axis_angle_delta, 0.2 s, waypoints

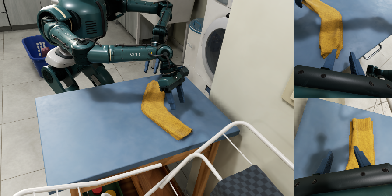R 691 -231 879, 44 -11 -89, -15 -99 5, 57. L 472 -54 870, 20 -74 -64, -98 -16 -12, 36. Base. Camera 945 -1002 1494, -36 71 -60, 87 49 5

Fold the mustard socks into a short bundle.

right position: -3.3 3.9 0.0; rotation: -0.05 0.74 0.67 9.0
left position: -4.1 1.2 -1.0; rotation: -0.54 -0.57 -0.62 8.9
base: 0.0 0.0 0.0
